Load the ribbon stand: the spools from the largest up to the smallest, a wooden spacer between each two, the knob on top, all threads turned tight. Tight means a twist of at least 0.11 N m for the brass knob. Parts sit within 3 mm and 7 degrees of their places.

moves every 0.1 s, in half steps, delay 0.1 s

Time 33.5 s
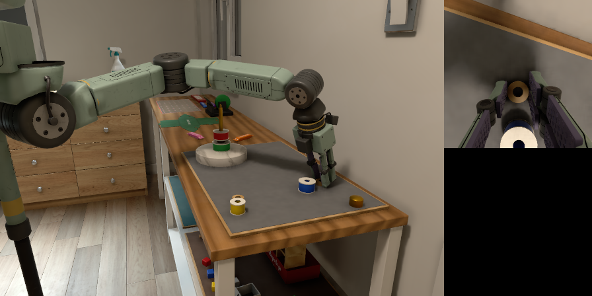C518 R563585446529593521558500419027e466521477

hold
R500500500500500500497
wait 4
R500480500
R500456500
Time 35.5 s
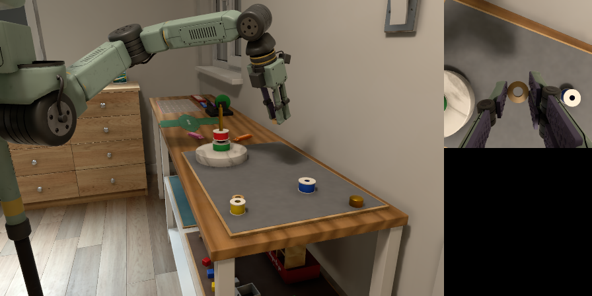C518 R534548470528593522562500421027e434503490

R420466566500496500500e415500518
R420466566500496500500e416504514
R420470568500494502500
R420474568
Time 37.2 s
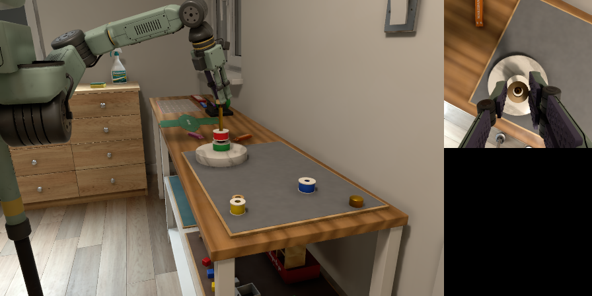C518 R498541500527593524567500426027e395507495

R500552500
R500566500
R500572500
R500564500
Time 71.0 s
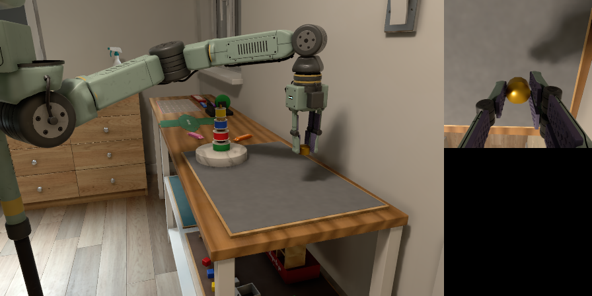C518 R548562446501600501594499534029e465514476

R425452581500466502500
R425450581500466502500
R426450579500466502500
R426450579500466502500
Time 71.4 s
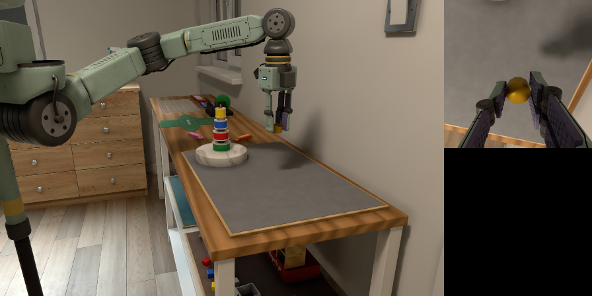C518 R533552462501600500583500556029e449508486

R428452578500468502500e424482524
R428454578500468500500
R425454581500466500500
R428454580500466502500
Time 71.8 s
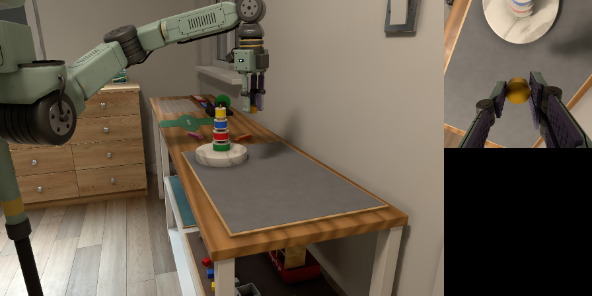C518 R518543479501600500568499574029e432504491

R430456576500466502500
R430460576502468502500
R436466567500472500500
R451478552500478500500
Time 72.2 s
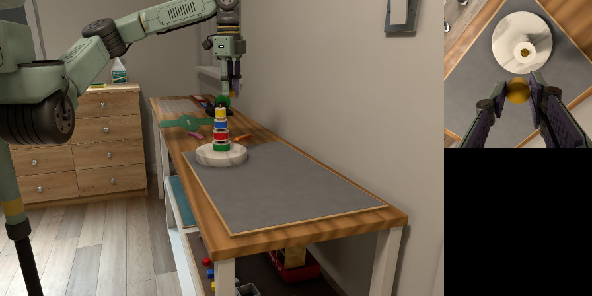C518 R503534494500600500549500587029e418499492

R472494531500486502500
R487502514
R497502506
hold
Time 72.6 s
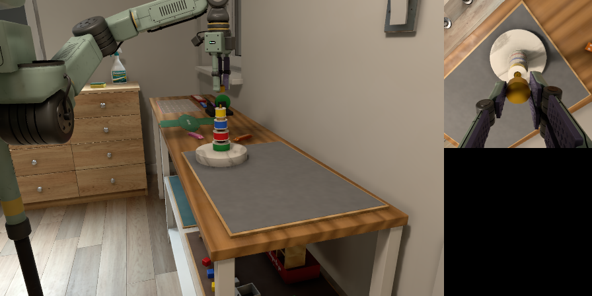C518 R498533500500600500541500591029e412498492

hold
R500518498
R500538498e494522509
R500544498e494526511
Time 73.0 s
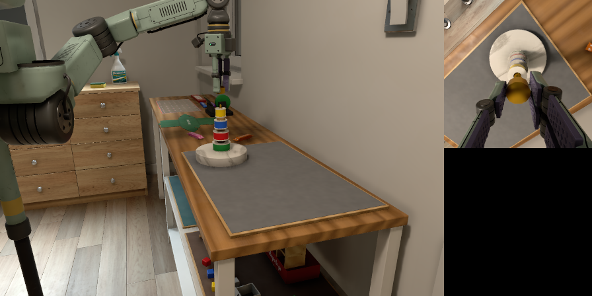C518 R498535500500600500541500591029e412498493

R500536498
R500524500
R500520500
R500514500
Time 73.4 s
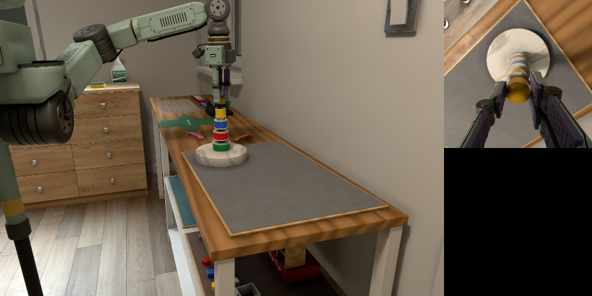C518 R498542500500600500541500591029e411503494

R500510500
hold
hold
R500502500500546500500
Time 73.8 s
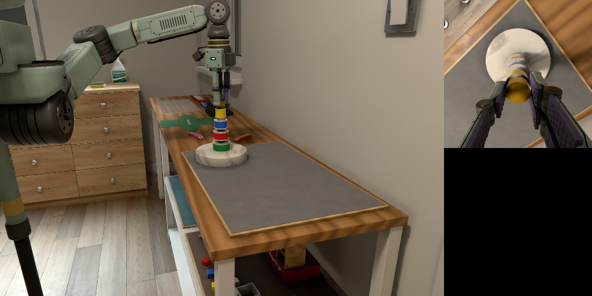C518 R498543500500600500541500591029e410503495

R500502500500592500500
R500502500500618500500
R500502500500620500500e502508502
R500502500500622500500
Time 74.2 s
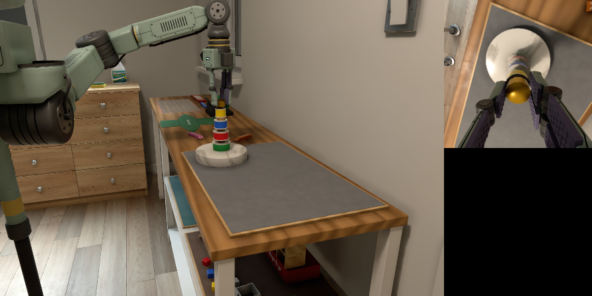C518 R498543500500600500586500551029e411507496

R498502498500622500500e500504502
R498502498500622500500e496496499
R498502498500620500500
R498502500500618502500e502508502
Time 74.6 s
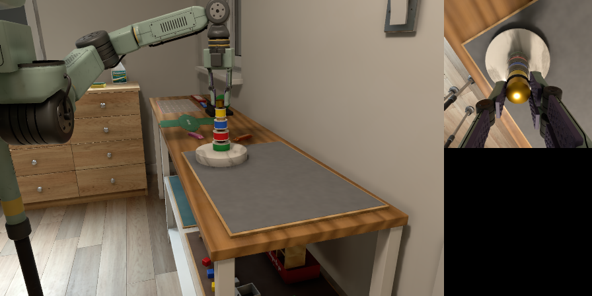C518 R498543500501600500595499469029e411507496

R498502500500618502500e500500500
R496502499500618502500
R496502499500618502500e494498499
R496502499500620502500e496494497
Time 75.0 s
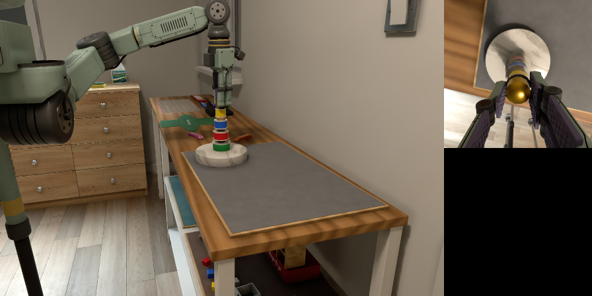C518 R499543500501600500542500409029e411508496

R496502499500620500500
R496502501500620500500e498504502
R496502501502620502500e498496500
R496502501502620502500
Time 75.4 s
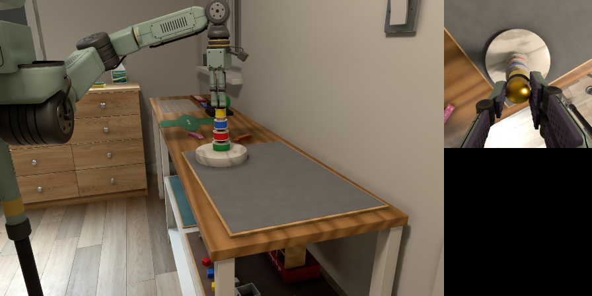C518 R498544499501600499459500409029e411508496

R496502501502618502500e498494498
R495502503500620500500
R497502504500618500500e498500500
R497502504502616500500e498492498
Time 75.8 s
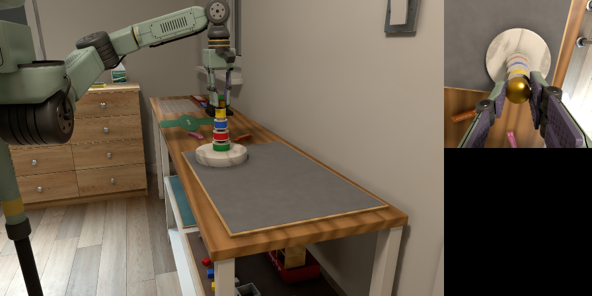C518 R498544499501600500405501469029e411507496

R497502504502618500500
R497502504502618500500e502506502
R499502504500620500500e498498500
R499502504502620500500
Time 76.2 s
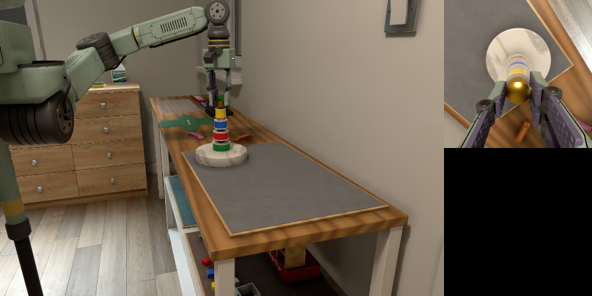C518 R498544499500600500413501550029e411508496

R499502504502608500509
R500502502502568500500
R500500502500512500500
R500498500500452500500
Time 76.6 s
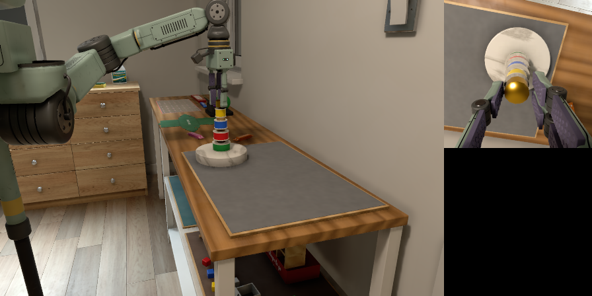C518 R498544500500600500457500590038e412510497

R500500500500408500500e494472491
R500500500500386500500
R498500500500384500500
R500500500500386500500
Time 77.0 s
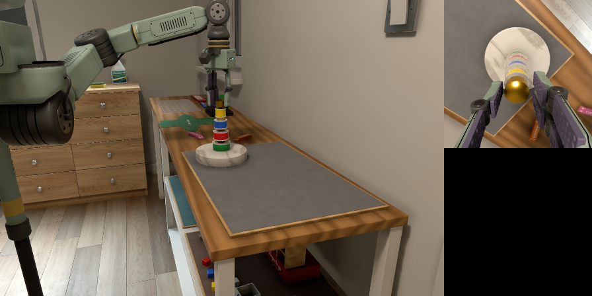C518 R498544500500600500412500548038e411505495

R500500500500384500500
R500500500500386500500
R500500500500384500500
R500500500500384500500e497488495
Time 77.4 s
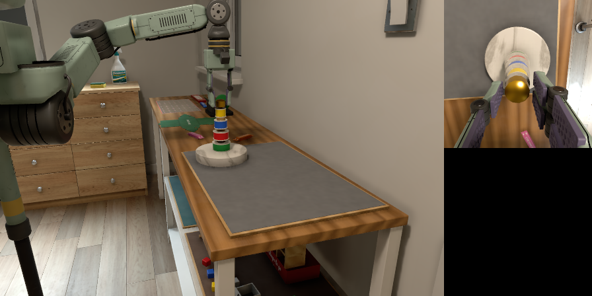C518 R498544500500600500405500470038e410500493

R500498500500382498500e498500502
R500500500500386498500e499510506
R500500500500384500500
R500500500500384500500e502506502
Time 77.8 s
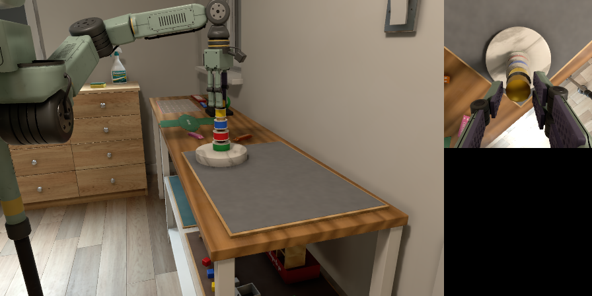C518 R498544500500600500457500409038e409498493

R500500500500386500500
R500502500500382500500e500506502
R500500500500384500500e500502500
R500500500500386500500e498496498
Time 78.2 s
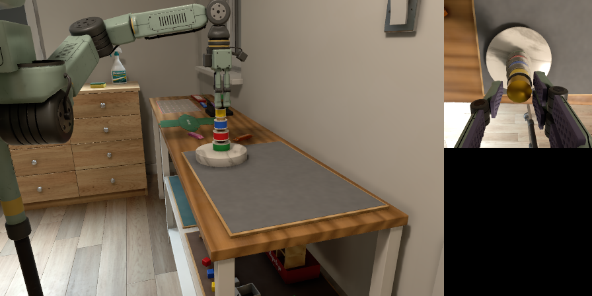C518 R498544500500600500537500407038e409498493

R500500500500384500500e500502500
R500498500500384500500
R500500500500386500500e500506502
R500498500500384500500e498498500
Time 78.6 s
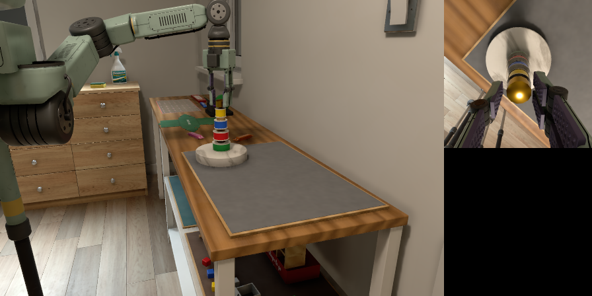C518 R498544500500600500593500463038e409498493

R500502500500382500500e499506504
R500500500500384500500e500500500
R500500500500386500500e498500500
R500500500500384500500e500502500
